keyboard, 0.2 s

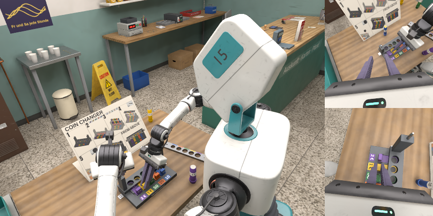R -134 833 686, -32 90 -31, -70 -1 72, 13. L -215 636 577, -18 84 52, 94 0 33, 44. Base. Camera 878, -3 53 85, 100 6 0

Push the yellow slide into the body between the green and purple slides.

R> z15
